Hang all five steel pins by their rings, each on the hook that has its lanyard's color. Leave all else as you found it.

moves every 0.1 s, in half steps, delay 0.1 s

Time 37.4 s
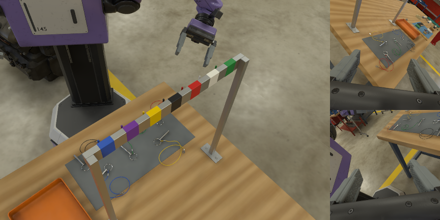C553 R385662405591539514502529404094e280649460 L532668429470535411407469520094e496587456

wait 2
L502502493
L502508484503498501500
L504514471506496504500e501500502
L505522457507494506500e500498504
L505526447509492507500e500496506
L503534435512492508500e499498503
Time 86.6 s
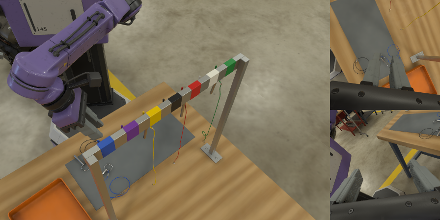C553 R385662405591539514502529404094e280649460 L467655347543591500513495401022e478614423

L482556487491454521500
L484558487490454519500
L484558485488456520500
L484560485487456518500
L485562484486456518500
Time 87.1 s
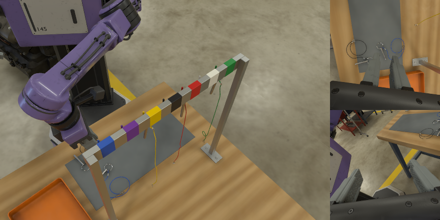C553 R385662405591539514502529404094e280649460 L464667345528596506545492411022e477622420

L487566482485454516500
L488570479483454517500
L488576479482454515500
L491582478482458513500
L498586477485466510500
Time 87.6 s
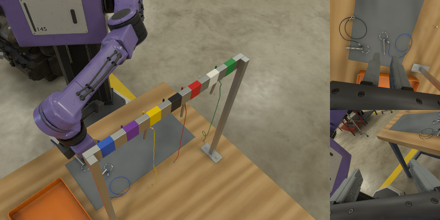C553 R385662405591539514502529404094e280649460 L461680341516599502571490431022e483630418

L502582478488476507500
L504556483493486505500
L503530490
hold
hold
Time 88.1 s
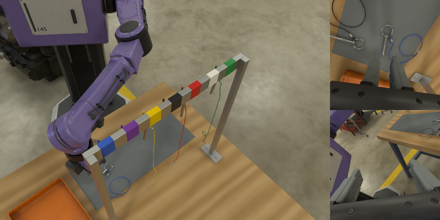C553 R385662405591539514502529404094e280649460 L461694337511599497583490445022e486638416

hold
L501526504
L502550506500502500500
L503562507
L503554503
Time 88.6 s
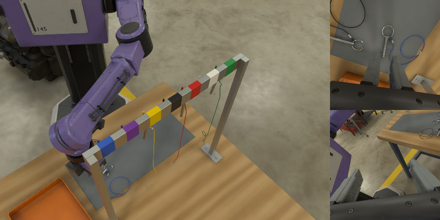C553 R385662405591539514502529404094e280649460 L461698337510599497583490445022e487640416

L503536501
hold
hold
L500506500500500500478
hold
